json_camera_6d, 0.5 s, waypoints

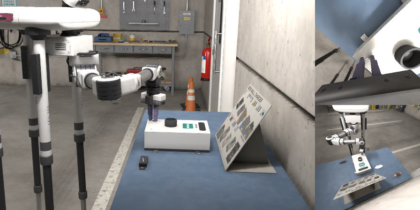R -21 63 1730, -1 97 25, 83 15 -54, 18. Base. Camera 584, 1 -97 -24
{"arm": {"position": [-0.021, 0.063, 1.730], "rotation": [0.555, -0.198, 0.808, 0.832, 0.147, -0.535], "gripper": 0.018}, "base": [0.000, 0.000, 0.000]}

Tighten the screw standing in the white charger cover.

{"arm": {"position": [-0.021, 0.063, 1.730], "rotation": [0.557, -0.198, 0.806, 0.830, 0.147, -0.538], "gripper": 0.000}, "base": [0.000, 0.000, 0.000]}
